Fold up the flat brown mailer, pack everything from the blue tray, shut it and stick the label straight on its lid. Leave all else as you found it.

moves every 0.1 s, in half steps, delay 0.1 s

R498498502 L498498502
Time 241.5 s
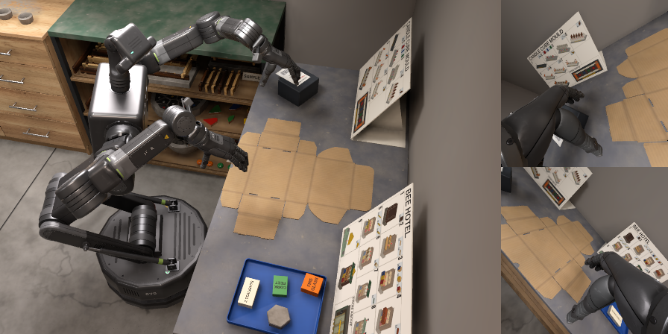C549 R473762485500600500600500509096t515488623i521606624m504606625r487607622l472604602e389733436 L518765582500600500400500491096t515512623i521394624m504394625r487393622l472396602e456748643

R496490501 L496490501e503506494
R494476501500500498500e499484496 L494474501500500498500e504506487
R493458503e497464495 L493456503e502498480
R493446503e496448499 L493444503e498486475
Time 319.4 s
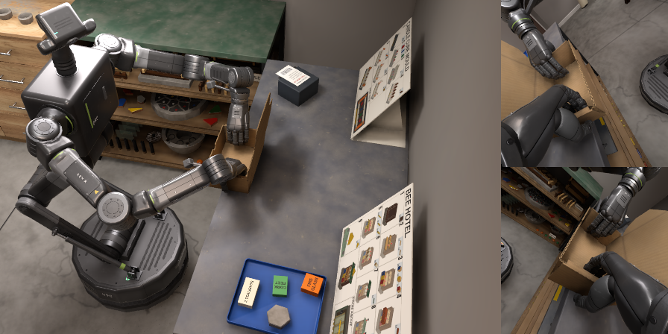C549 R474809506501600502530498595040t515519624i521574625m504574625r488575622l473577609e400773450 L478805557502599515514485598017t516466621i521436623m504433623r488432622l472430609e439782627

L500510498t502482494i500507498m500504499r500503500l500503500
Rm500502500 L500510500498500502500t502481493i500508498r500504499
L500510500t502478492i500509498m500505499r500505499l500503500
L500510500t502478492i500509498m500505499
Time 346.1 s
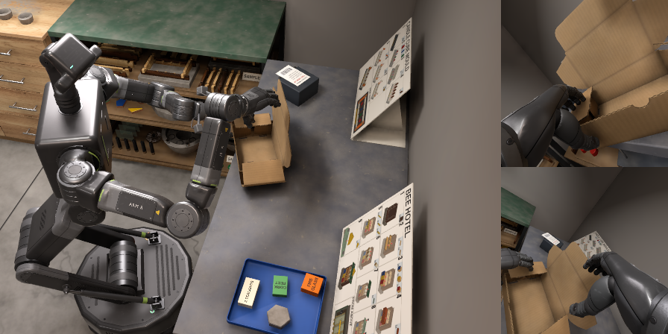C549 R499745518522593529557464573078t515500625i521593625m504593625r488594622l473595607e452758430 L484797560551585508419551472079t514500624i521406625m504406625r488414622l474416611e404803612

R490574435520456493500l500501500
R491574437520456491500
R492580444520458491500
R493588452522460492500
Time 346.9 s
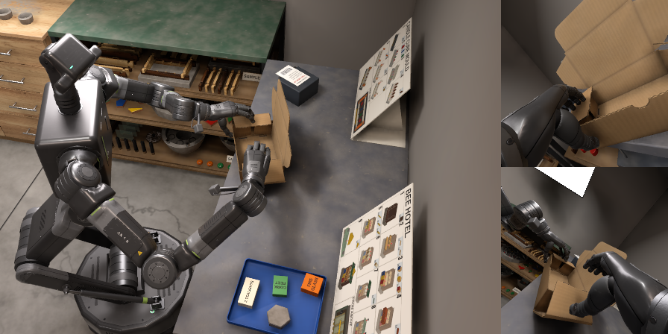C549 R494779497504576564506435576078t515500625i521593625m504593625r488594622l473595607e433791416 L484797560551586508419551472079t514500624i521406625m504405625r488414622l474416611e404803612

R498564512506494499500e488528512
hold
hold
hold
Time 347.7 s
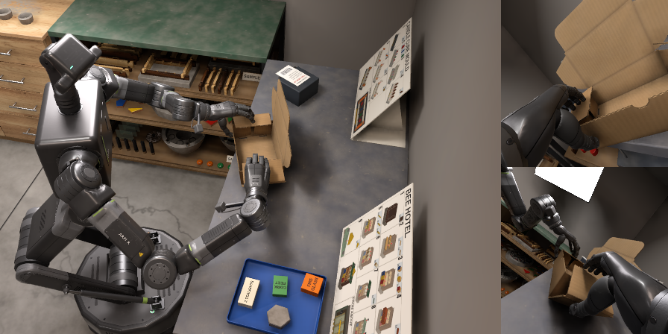C549 R493793502501574567501433574078t515500625i521593625m504593625r488594622l473595607e431798420 L484797560551586508419551472079t514500624i521406625m504405625r488414622l474416611e404803612

R497488538464494499500t500505500i500497500m500499500r500494500l500495502
R497492538460496499500t500510501i500494501m500497500l500494502
R497498538458496498500t501518501i500491501m500495500
R495502536458494496500t501518500i500491501m500495500
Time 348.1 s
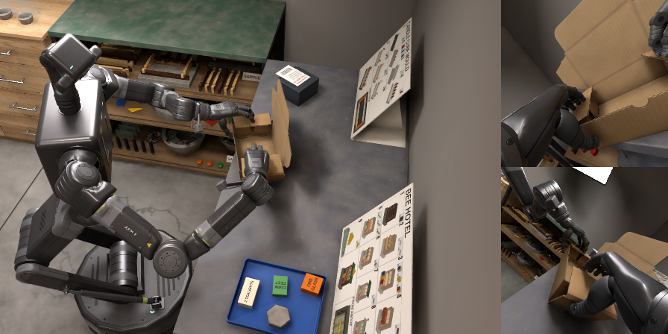C549 R493792509498588547497453588074t515503625i521590625m504592625r488589622l473591608e440789424 L484797560551586508419551472079t514500624i521406625m504406625r488414622l474416611e404803612

R499508528462496497500t501523498i500489500m500494500
R500516520464500497500
R499528514466500498500t499493499i500504499r500498500l500498500
R498534510468500498500t498492499i500504499m500496500r500495500l499498500 Lr500500499
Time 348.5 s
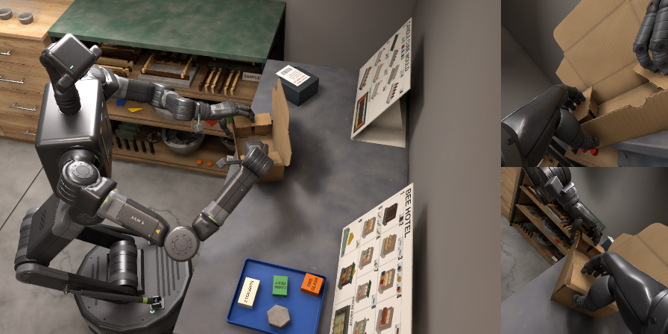C549 R492794513499598519495481598048t516518625i521578626m504586625r488588622l473589609e447781431 L484797560551586508419551472079t514499624i521406625m504405625r487413622l474416611e404803612

R499536506472500499500t498491499r500495500l499498500
R500528500476500500500t499497500i500496500r500498500l500497500
R501522496480500498500t500502500i500499500m499500500r500495500l500493500 Lr500501501
R501520494484500499500t501509500i500497500m500499500r500494500l500493500
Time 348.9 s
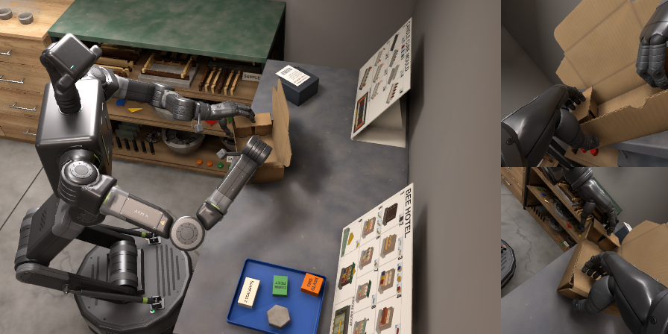C549 R492801513500600498495502600057t514510624i521581625m504582625r488583622l472586609e450778436 L484797560551586508419551472079t514499624i521406625m504405625r487412621l474416611e404803612

R501516494488500500500t501509500
R501512494492500499500t501508500i500497500m500498500r500496500l500497500 Lr500501500
R501510496494500499500t500506500i500496500m500496500r500499500l500497500 Lr501500500
R499510496494500499500i500496500m500496500r500499500l500497500 Lr501500500
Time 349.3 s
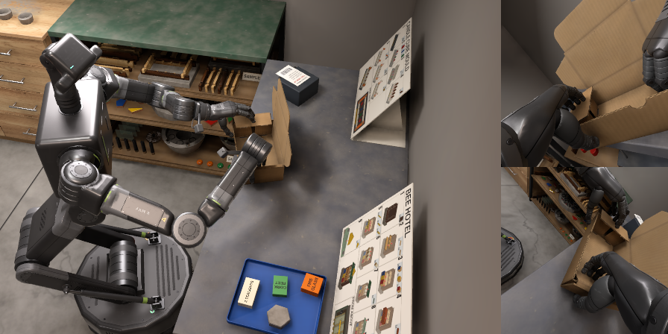C549 R493804512501599489495512599047t515518624i521579625m504581625r488578622l472579609e451777437 L484797560551586508419551472079t514499624i521406625m504405625r487412622l474416611e404803612

R499508496t500504500i500496500m500496500r500499500l500496500 Lr500501500
R501506494496500499500t500504499i500496499m500496499l500496500 Lr499500500
R501504494t500504499i500496499m500496499l500496500
R501502496500500500500t500504499i500496500m500496500r500499500l500497500
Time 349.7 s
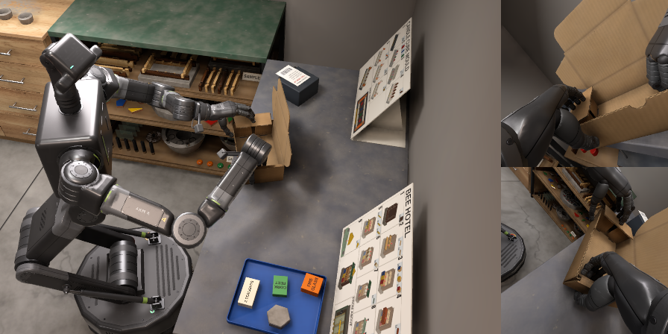C549 R493806511501599485495515599037t516523624i521574625m504577625r488576622l472574609e451777437 L484797560551586508419551472079t514499624i521406625m504404625r488412622l474416611e404803612

R501502494502500500500l500498500
Rt500502500i500497500l500498500
R499500496502500500500t500502500i500497500m500498500r500499500l500498500
R499500496504500501500t500502500i500497500m500498500l500498500
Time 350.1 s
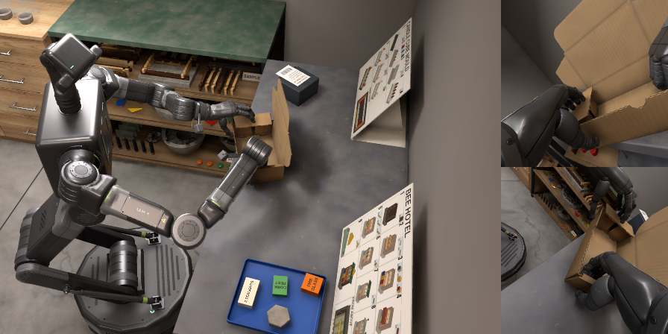C549 R493807510501599486495515599030t516527623i521571625m504573625r488576622l472571609e450777436 L484797560551586508419551472079t514499624i521406625m504404625r487412622l474416610e404803612

R499500492512500500500t500502500i500497500m500497500l500498500
R500498490522500502500t500503500i500496500m500497500r500499500l500498500
R500498488526500501500t500504499i500495499m500497499l500498500e482518466
R502498490528500501500t500505499i500495499m500496499r500499500l500497500
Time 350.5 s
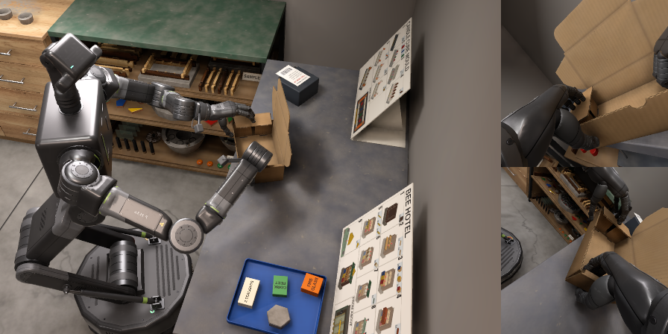C549 R493807509500600494495506600026t516529623i521569625m504571625r488575622l472569609e448780433 L484797560551586508419551472079t514499624i521406625m504404625r487412622l474416610e404803612

R502498490528500501500t500506499i500494499m500496499r500498500l500499500
R500498490526500503500t500506499
R500498490524500502500t500506499i500494499m500497500
R501498492522500502500t500506498i500493498m500496499r500498500
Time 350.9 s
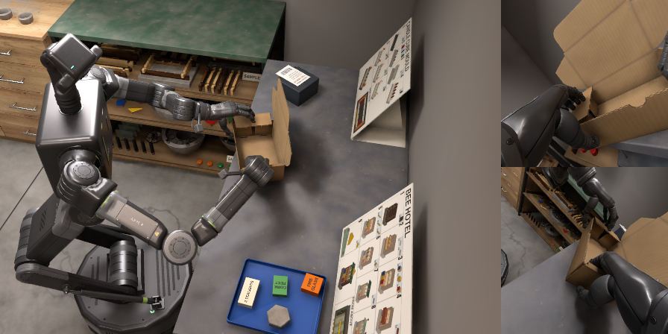C549 R493807508499599514494486599016t516536622i521566625m504568625r488573622l472569609e444784428 L484797560551586508419551472079t515499624i521406625m504404625r487412622l474416610e404804612

R501498492520500502500t500506498i500493498m500495499
R501496496516502501500t501508497i500493498r500498500
R501494496t501510497r500498500
Rt501512496i499494498r500498499
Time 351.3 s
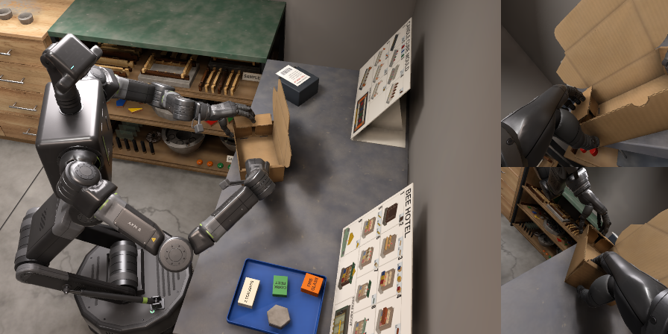C549 R493807507498596527494473596013t516536622i521563625m504565624r488571622l472569609e441788425 L484797560551586507418551472079t515499624i521405625m505404625r487412622l474416610e404804612

Rt501514495i499493498r500497499
Rt501515495m500497499
R502496500502502500500t502516494i500492498m500496499
R501496504488502498500t502517494i500491498
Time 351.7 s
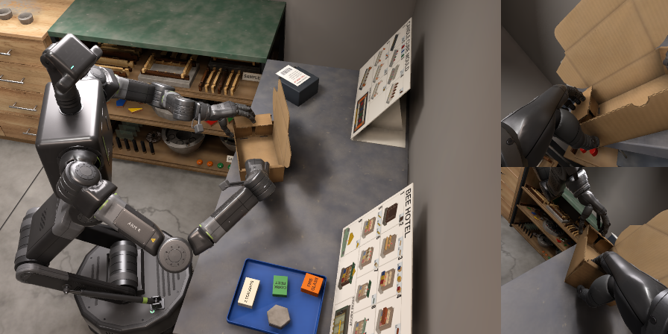C549 R493807507498596527494473596012t516536622i521562625m504564624r488568621l472570609e441788425 L484797560551586507418551473079t515499624i521405625m505404625r487412622l474416610e404804612

R500496510472502497500t502518493i500490497m500495499r500499500
R498498512464502497500t502519493i499489497l500498500
R498500512462502499500t502520491i499488496m501494498r500499500
R498500510466502498500t502522490i499488496m501494498r500499500l500498500
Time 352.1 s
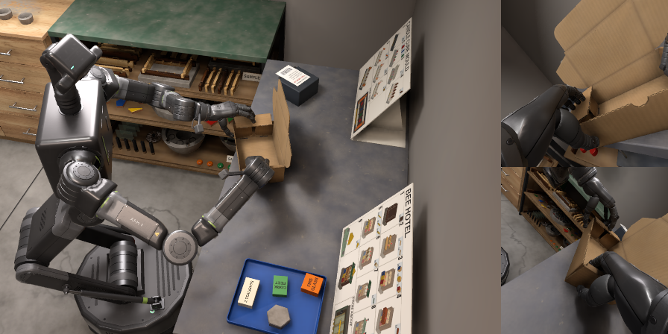C549 R493807507500600508494492600010t516537623i521561625m504563624r488567621l472568609e445784428 L484797560551586508418551473079t515499624i521405625m504404625r487412622l474416610e404804612

R499500508476500498500t503524489r500498500
R497500504500500500500t503525488
R498498500522500502500t503526488i500491497m500495499r500498500l500498500
R499496496534500502500i500490497r500498500
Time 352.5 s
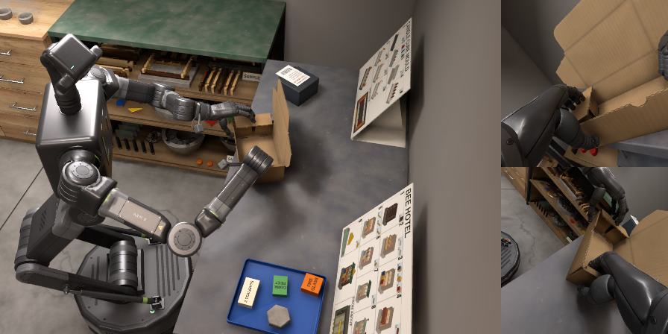C549 R493807507500600499495501600004t516539622i520558624m505560623r488565621l473566609e448780432 L484797560551586508419551472079t515499624i521405625m504404625r487412622l474416610e404804612

R499494496536500503500i500489496m500493497
R499496496536500503500t503524488i499488496m500492497r500498500l500498500
R501496496532500502500e477524480
R503492496520502500500
